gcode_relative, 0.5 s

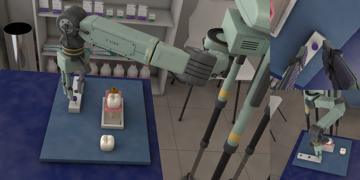R 721 245 96, 0 0 -100, 73 69 0, 30. Camera 524 1002 725, 0 -79 -62, -99 -9 11

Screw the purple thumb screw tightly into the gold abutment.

G91 G1 X-1.4 Y-0.4 Z-16.2
